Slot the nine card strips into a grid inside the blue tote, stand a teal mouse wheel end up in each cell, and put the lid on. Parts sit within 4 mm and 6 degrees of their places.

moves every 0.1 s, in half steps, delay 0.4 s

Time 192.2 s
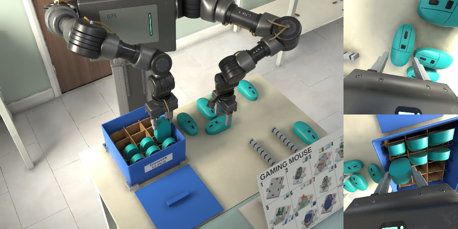C547 R486776490498600501415499448055e434673487 L548805525500600500448500586065e600709542

R497536500e500538492 L499518499
R499522501e500526494 L499514501
hold
R500500500
L500500500
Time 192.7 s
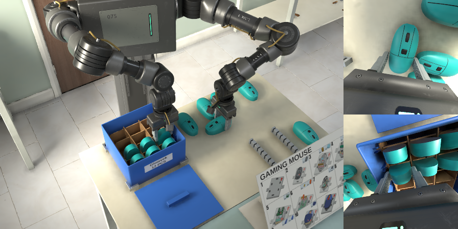C547 R486790490498600501415499448055e436686484 L548812525500600500449500586065e599715542

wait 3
R500500500500500500510 L500500500500500500460
R500500500500500500504 L500500500500500500460
L499498501500500500460
L499498501500500500460
L500500500500500500490
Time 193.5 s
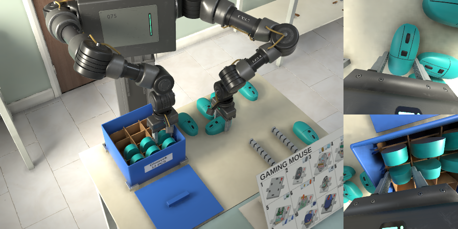C547 R486793490498600501415499448055e436689483 L548814525500600500448500586065e599716542

L500500500500500500490
R499488501 L500490500500500500490
R499470501 L500476500
R500448500501502499500 L500458500
R500432500500508497500 L499444501
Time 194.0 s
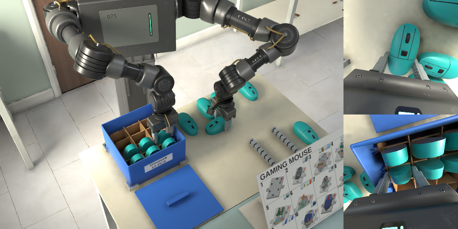C547 R486793490498600501415499448059e436689483 L548814525500600500449500586060e599716542

R503428500503520491500 L494434497499502504500e510452510
R504442501504538484500 L489430495499506513500
R504456501506550481500 L480432489496508519500
R501464501508554480500 L468438484495510523500
R501462501511556480500 L458446477495510523500
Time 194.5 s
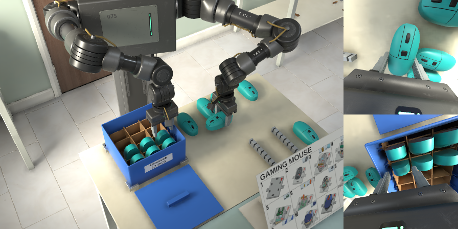C547 R486783490499600501414500450059e434683483 L548807525500600500448500586060e600711543

R499462501514556480500 L448452471495510523500
R496462502516554480509e433502481 L442460468495510523500
R493462502518554481500 L438466467492510523500
R492462503521552481500 L438468467492510523500e494496489
R489462503522552482500 L438468467492510523500e494496486
